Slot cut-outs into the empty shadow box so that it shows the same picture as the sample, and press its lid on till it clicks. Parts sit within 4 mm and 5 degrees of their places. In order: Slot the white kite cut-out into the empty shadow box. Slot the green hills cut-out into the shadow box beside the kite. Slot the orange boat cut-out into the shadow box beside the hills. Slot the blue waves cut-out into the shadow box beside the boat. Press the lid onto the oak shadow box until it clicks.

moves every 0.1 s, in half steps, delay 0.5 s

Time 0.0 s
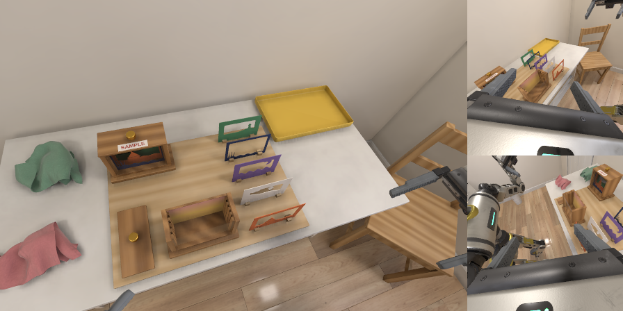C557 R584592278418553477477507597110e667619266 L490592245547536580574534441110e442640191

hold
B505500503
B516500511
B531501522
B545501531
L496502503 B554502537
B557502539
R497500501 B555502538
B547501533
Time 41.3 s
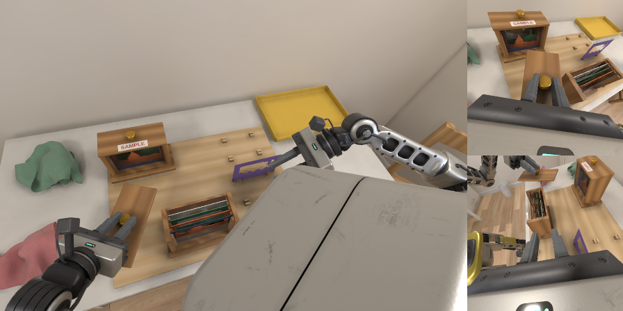C557 R538629321422557474469500595026e647612308 L455640294524557578596500471025e434651192

L551498506500536500500
L550498508500536500500
L549498505500536500500
L549498505500536500500
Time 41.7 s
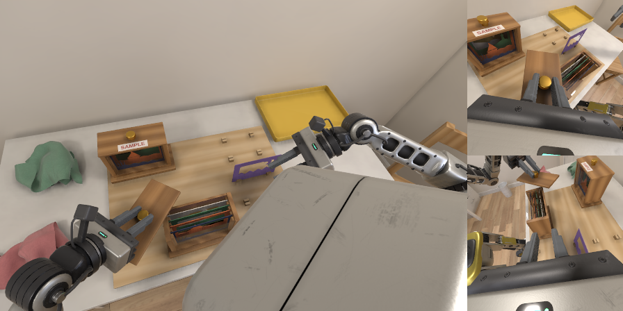C557 R538629321422557474469500595026e647612308 L466638296544557569584500446025e432650200

L549498505500536500500
L549500505501536498500
L547500504501536498500
L545498505500536500500
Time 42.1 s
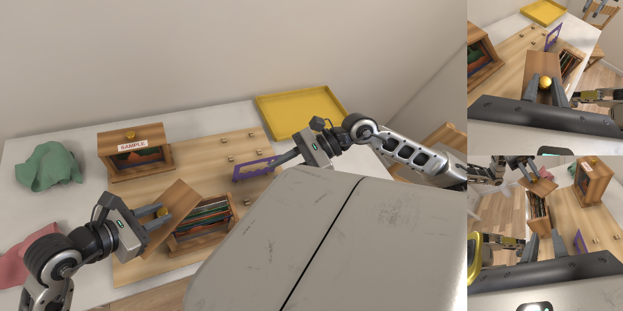C557 R538629321422557474469500595026e647612308 L477638297562557555566500425025e433651210

L543500504502534501500
L538504504502528501500
L526514502500520500500
L512520502500512500500
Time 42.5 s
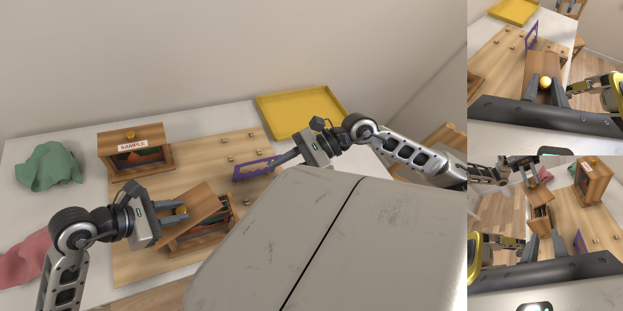C557 R538629321422557474469500595026e647612308 L487638298574556536544500410025e435651221

L504516500
L502506501
hold
L500500500
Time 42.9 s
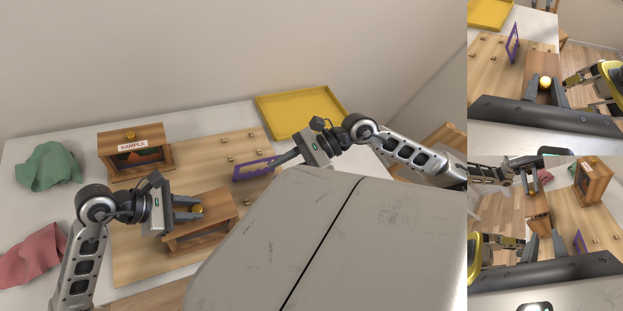C557 R538629321422557474469500595026e647612308 L496638299580556519522501402025e438650232

hold
hold
L500504500
L498508499
L498512499
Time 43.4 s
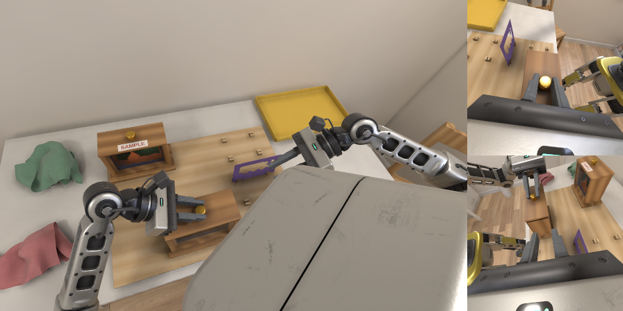C557 R538629321422557474469500595026e647612308 L497641299581557516518501402025e440651233

L500512500
L500514500
L500520500
L500526500
L500528500
L500528500
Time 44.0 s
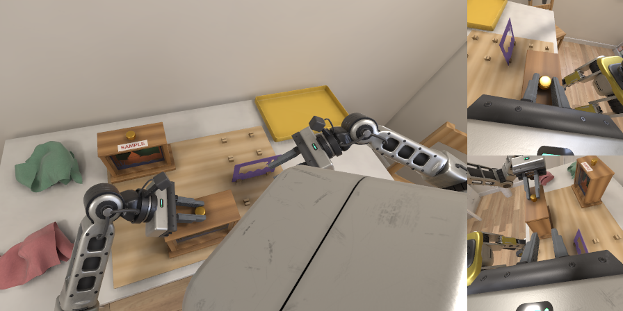C557 R538629321422557474469500595026e647612308 L497642299581556516519501402025e440652232

L500520500
L500512500e506504505
L500502500
L500494500
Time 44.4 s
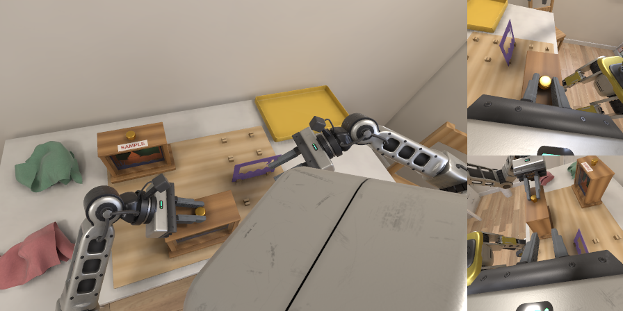C557 R538629321422557474469500595026e647612308 L497643299582555517519502402025e440653231

L500490500
L500486500
L500484500
hold
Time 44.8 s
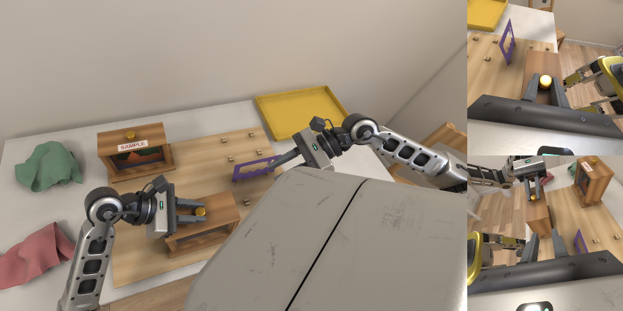C557 R538629321422557474469500595026e647612308 L497644299582555516519502402025e440653231

hold
hold
L500498500
L500504500501500498521
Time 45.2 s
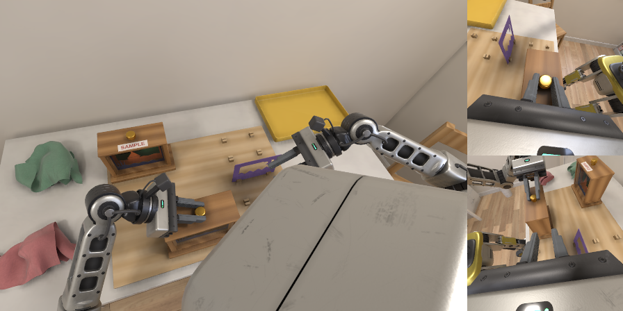C557 R538629321422557474469500595026e647612308 L497643299581557515519500402025e440653232

hold
hold
hold
L496502498
L486488497
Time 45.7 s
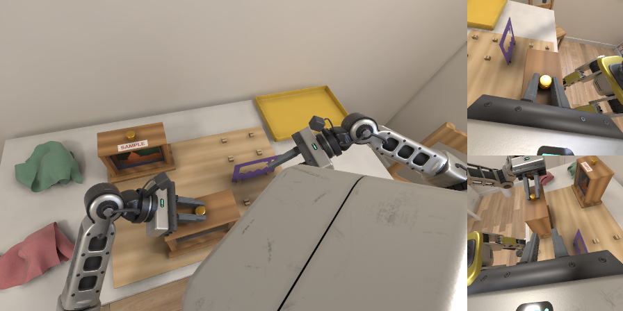C557 R538629321422557474469500595026e647612308 L497643299581557516519501402025e440652233

L471470494
L451454490
L437444487
L428444487
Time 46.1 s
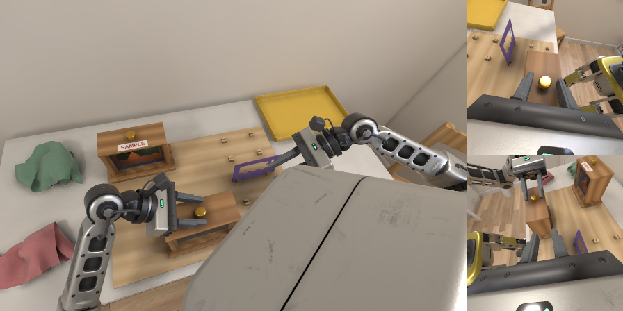C557 R538629321422557474469500595026e647612308 L497643299581556516519501402046e440653232

L430450488e464452486
L441460487e467454485
L457472491e474462484
L478486495
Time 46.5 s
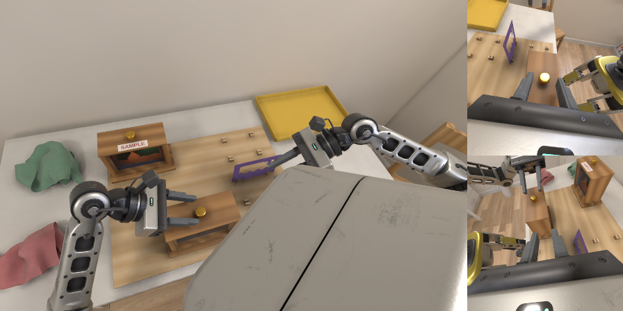C557 R538629321422557474469500595026e647612308 L491637298581556516519501402046e438649232

hold
L500500500
hold
hold
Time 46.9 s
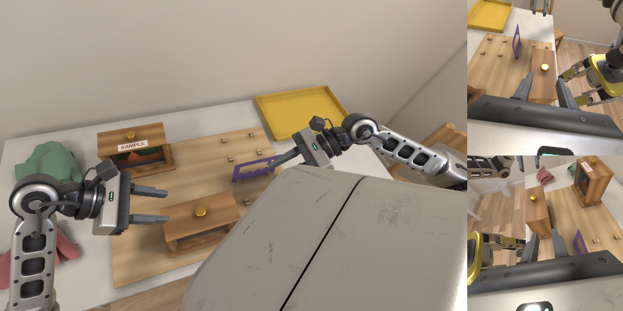C557 R538629321422557474469500595026e647612308 L476626295581556516519501402046e431640230

hold
hold
hold
hold
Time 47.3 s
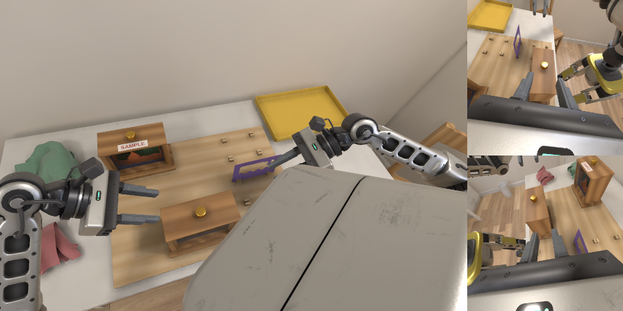C557 R538629321422557474469500595026e647612308 L474624295581556516519501402046e429637229

hold
hold
hold
hold
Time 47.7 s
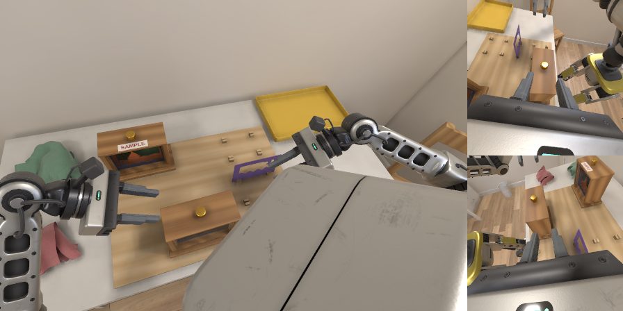C557 R538629321422557474469500595026e647612308 L474624295581556516519501402046e429637229

hold
hold
hold
hold
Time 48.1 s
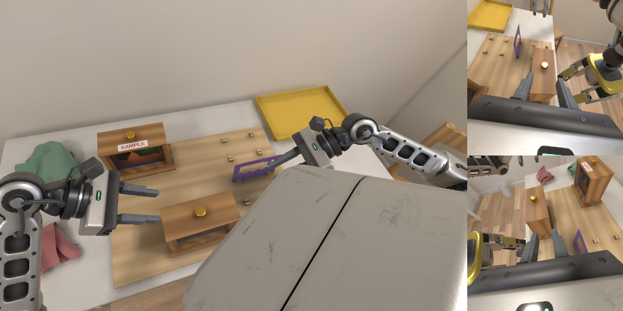C557 R538629321422557474469500595026e647612308 L474624295581556516519501402046e429637229

done
